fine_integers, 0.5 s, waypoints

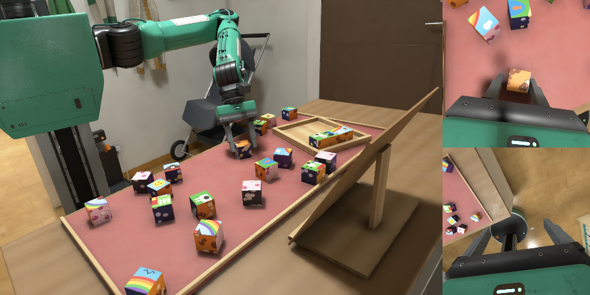R 514 -199 330, 0 0 -100, 0 -100 0, 110. L 398 454 37, 44 -11 -89, -26 -97 -1, 52. Base. Camera 1077 73 385, -83 38 -41, 46 88 -11
51424,-19901,33046,31395,-15,-23,11000,39842,45380,3703,29724,-3970,7244,5198,0,0,0

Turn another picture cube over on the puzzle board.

51488,-19892,33021,31406,-13,-18,11000,40693,45121,4614,31195,-4216,-115,5198,1,-5,6
